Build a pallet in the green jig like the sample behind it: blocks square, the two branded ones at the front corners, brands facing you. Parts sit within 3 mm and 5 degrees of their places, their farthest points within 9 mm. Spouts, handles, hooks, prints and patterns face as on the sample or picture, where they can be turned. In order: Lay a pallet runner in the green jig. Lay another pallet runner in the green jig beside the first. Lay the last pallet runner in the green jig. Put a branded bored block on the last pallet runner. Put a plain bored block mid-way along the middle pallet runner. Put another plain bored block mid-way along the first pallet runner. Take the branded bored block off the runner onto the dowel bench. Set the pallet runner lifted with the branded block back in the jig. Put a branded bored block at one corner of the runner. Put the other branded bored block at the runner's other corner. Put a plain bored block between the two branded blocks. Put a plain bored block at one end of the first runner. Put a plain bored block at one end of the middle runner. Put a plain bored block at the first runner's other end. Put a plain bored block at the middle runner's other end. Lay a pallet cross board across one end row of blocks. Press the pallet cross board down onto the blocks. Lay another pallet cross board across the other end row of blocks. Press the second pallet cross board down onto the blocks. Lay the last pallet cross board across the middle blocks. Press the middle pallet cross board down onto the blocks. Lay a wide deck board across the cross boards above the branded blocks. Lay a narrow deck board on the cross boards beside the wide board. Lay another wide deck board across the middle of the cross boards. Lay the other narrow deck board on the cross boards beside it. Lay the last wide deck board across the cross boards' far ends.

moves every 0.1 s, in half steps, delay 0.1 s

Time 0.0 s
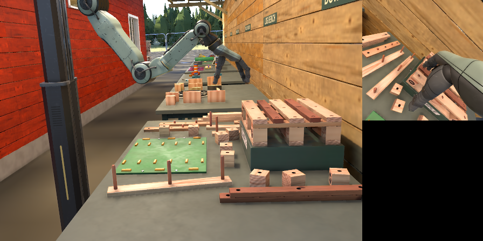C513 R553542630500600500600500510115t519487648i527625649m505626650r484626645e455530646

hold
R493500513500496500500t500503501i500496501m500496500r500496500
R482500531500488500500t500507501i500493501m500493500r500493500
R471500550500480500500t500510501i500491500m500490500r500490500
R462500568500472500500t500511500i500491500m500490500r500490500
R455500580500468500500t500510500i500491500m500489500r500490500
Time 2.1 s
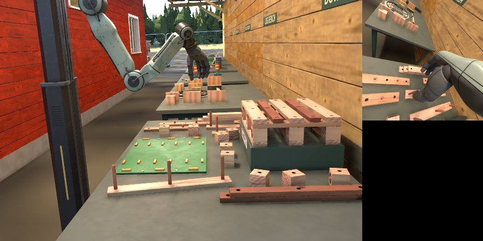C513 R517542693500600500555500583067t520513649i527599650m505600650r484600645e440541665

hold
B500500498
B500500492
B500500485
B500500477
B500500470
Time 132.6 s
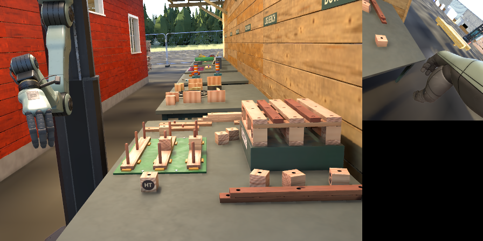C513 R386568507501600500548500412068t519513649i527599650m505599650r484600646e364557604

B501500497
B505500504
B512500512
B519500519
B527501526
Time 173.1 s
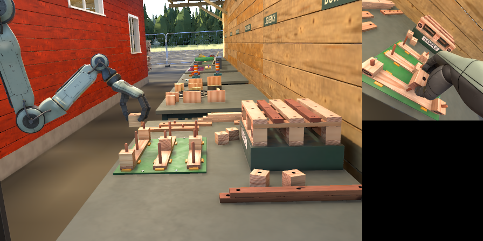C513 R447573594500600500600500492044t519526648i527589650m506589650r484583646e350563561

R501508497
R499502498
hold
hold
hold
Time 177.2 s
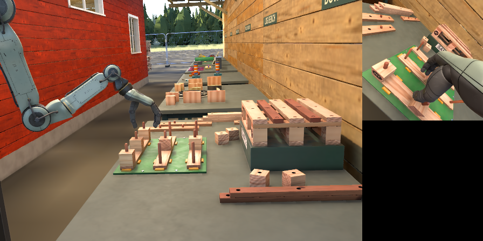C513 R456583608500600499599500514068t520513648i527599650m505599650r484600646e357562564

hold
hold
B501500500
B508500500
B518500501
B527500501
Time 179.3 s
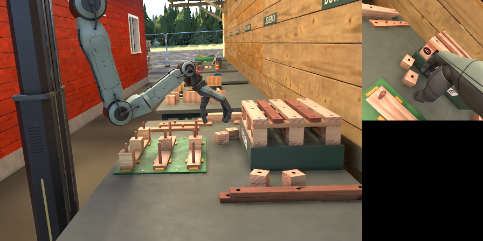C513 R536584616500600500599500514068t520513648i527599650m505599650r484600646e438562572

hold
hold
hold
hold
hold
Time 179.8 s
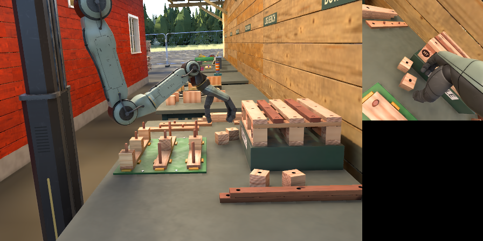C513 R538583616500600500599500514068t520513648i527599650m505599650r484600646e439562572

hold
hold
R498498501
hold
hold
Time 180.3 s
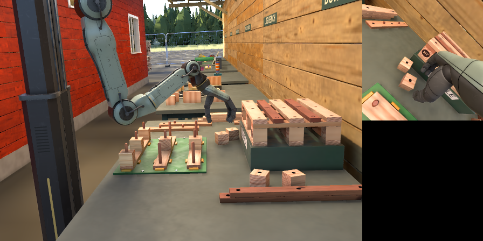C513 R538583616500600500599500514068t520513648i527599650m505599650r484600646e439562572

R506512508500496500500
R512524514500494500500
R513530518500492500500
R511534519500492500500
R509532513502494499500
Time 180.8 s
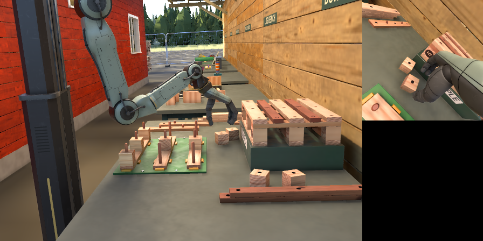C513 R541589620500600499598500519068t520513648i527599650m505599650r484600646e440561573

R505524506
R501514502
R498506501500500500500
R500502500
hold
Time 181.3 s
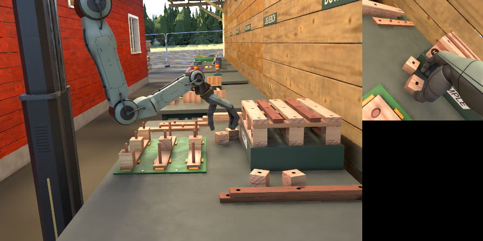C513 R541594621500600500598500521068t520513648i527599650m505599650r484600646e440561573

hold
hold
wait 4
R499514498
R499528498500498500500
R497538499
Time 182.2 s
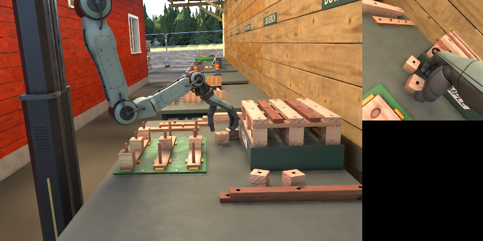C513 R541597621500600500598500521068t520513648i527599650m505599650r484600646e439562572

R500538500t500502500i500499500m500498500r500498500
R500532500t500506500i500495500m500495500r500495500
R500522500t500509500i500492500m500492500r500492500
R500514500t500511500i500490500m500490500r500490500
R500506500t500510500i500489500m500489500r500489500
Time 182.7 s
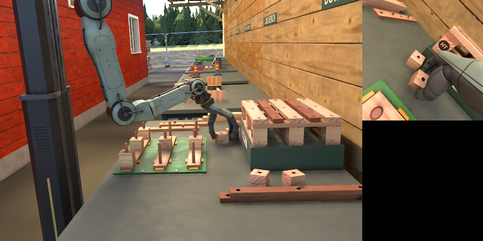C513 R541605621500600500598500521051t520522649i527591650m505591650r484592646e437562572

Rt500509500i500489500m500489500r500489499
Rt500504499i500497499m500499499r500496499
Rt501519496i500492498m500497498
Rt502532491i500485496m500494497
R500496500t503534490i500481495m500491497
R500478500t503535490i499478495m500487497
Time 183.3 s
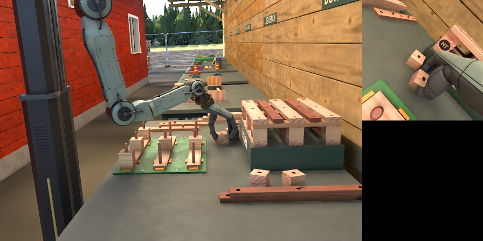C513 R541605621500600500598500521044t519525648i527588650m505589650r484584645e437562572

R498456501t503533490i499477494r500497500
R495434503500502500500
R487420504500504500500t503534490
R471416510500508500500
R452420517499514503500
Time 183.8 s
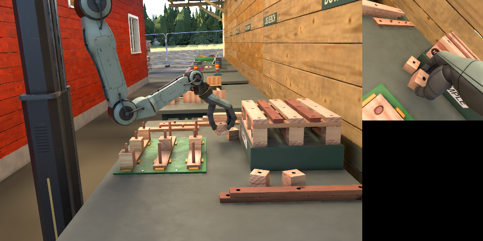C513 R539589622501600500598499519044t520526648i527588650m505588650r484581645e439562573

R433436526499520503500
R421454530500522500500
R423472529500522500500
R434482524499520503500
R451494518499514503500
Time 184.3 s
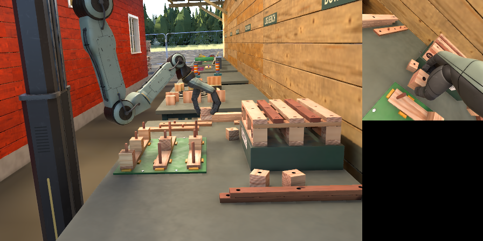C513 R520575629501600500600499500044t520525648i527588650m505588650r484581645e434562575

R466502512501510502500
R479504508501506502500
R488502503
hold
hold
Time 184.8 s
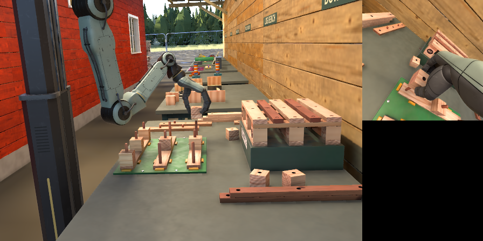C513 R513575631500600500600500493044t520525648i527588650m505588650r484581645e432562575

R501500502
hold
hold
hold
R496506502498502501500
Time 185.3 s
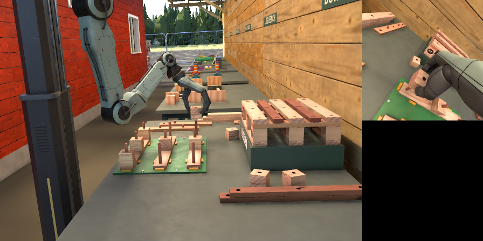C513 R513575631500600500600500494044t520525648i527588650m505588650r484581645e432562575

R495510503
R496512502497500499500
R498512501
R498512501
R499516498
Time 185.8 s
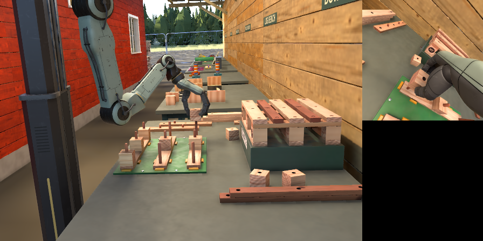C513 R512578632500600499600500493044t520525648i527588650m505588650r484581645e431562574

R499522498
R500528500
R498540501
R498554501
R498562501
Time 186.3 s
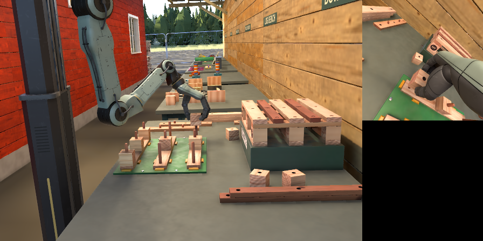C513 R512586632501600499600499493044t519526648i527588650m504588650r484581645e429563571

R498562501
R498558501
R498552501
R498542501
R498532501
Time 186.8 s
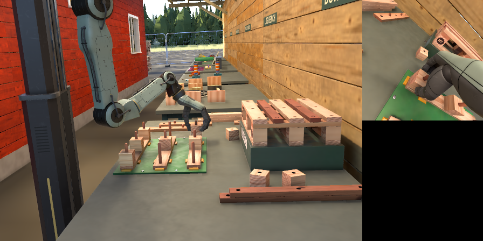C513 R512598632501600499600499493044t519525648i527588650m504588650r484581645e426563568

R498522501
Rm501487496
R498516501
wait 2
R498508501t502517496i500489498m501493498
R498502501t500499500i500499500m500499500
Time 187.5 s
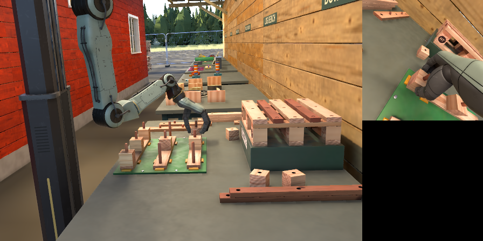C513 R512599632501600499600499493044t519525648i527588650m505589650r484581645e426563568

Ri500501500m499500500r500501500
R498500501m500501500
R498496501t500501500i500501500m500501500r500502500
R500490500t500499500m500501500r500502500
R500476500500504500500t500495500i500504500m500504500r500506500
